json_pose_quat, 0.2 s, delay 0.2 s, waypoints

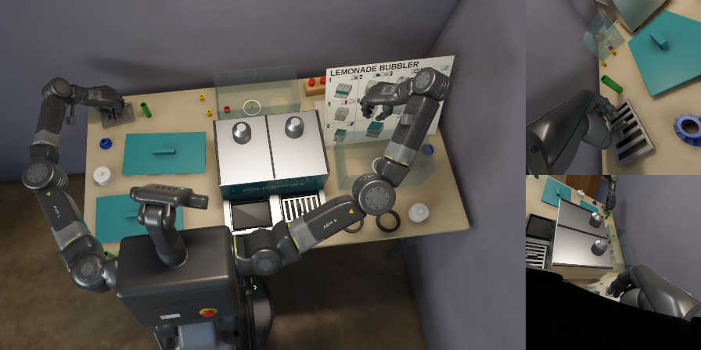R 440 -592 302, -4 -6 -100, 57 82 -7, 14, tips 15 32 124, 21 61 125, 4 62 125, -13 62 121, -28 64 109. L 709 246 45, 12 -7 -99, -15 99 -8, 22, tips 15 -28 124, 21 -65 126, 4 -66 126, -12 -66 122, -28 -68 109. Base. Camera -109 -192 1343, 36 -5 -93, -12 -99 1
{"right": {"position": [0.440, -0.592, 0.302], "rotation": [0.010, -0.300, -0.953, 0.032], "gripper": 0.014, "thumb": [0.015, 0.032, 0.124], "index": [0.021, 0.061, 0.125], "middle": [0.004, 0.062, 0.125], "ring": [-0.013, 0.062, 0.121], "little": [-0.028, 0.064, 0.109]}, "left": {"position": [0.709, 0.246, 0.045], "rotation": [0.055, -0.075, 0.995, -0.038], "gripper": 0.022, "thumb": [0.015, -0.028, 0.124], "index": [0.021, -0.065, 0.126], "middle": [0.004, -0.066, 0.126], "ring": [-0.012, -0.066, 0.122], "little": [-0.028, -0.068, 0.109]}, "base": [0.000, 0.000, 0.000]}

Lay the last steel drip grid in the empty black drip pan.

{"right": {"thumb": [0.015, 0.032, 0.125], "index": [0.021, 0.062, 0.125], "middle": [0.004, 0.061, 0.125], "little": [-0.027, 0.064, 0.109]}, "left": {"position": [0.709, 0.246, 0.027], "rotation": [0.053, -0.081, 0.995, -0.038], "gripper": 0.011, "thumb": [0.015, -0.037, 0.122], "index": [0.021, -0.059, 0.124], "middle": [0.004, -0.062, 0.125], "ring": [-0.012, -0.063, 0.122], "little": [-0.028, -0.064, 0.109]}}
